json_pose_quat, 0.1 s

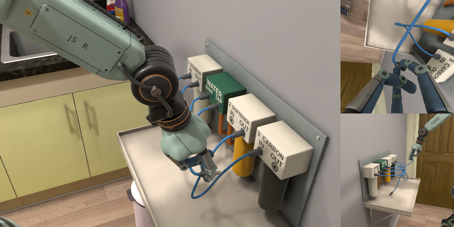R 448 -32 1076, 35 0 -94, 93 -5 35, 22, tips 0 29 102, 12 8 149, -12 6 149. Camera 270 -487 1564, 20 79 -58, 97 -26 -2
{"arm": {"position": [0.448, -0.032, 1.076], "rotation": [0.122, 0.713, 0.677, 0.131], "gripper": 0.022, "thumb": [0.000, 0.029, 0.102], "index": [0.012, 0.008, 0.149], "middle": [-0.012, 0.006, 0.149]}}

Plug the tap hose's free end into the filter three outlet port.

{"arm": {"position": [0.492, -0.037, 1.067], "rotation": [0.135, 0.670, 0.715, 0.146], "gripper": 0.007, "thumb": [0.000, 0.029, 0.101], "index": [-0.004, 0.005, 0.142], "middle": [0.004, 0.004, 0.143]}}
